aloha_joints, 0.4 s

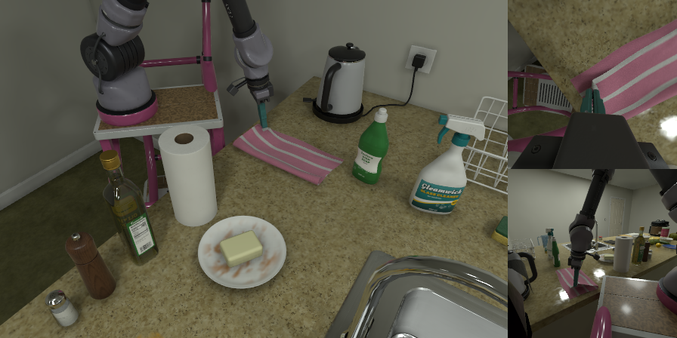R joints -53 31 28 135 -56 17 25, 299 321 49, -2 14 -99, 99 13 0, 2. Camera 1235 130 683, -74 13 -66, 17 99 0
[-0.929, 0.547, 0.496, 2.356, -0.973, 0.298, 0.435, 0.02]

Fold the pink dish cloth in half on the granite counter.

[-1.048, 0.587, 0.364, 2.353, -1.035, 0.208, 0.552, 0.01]
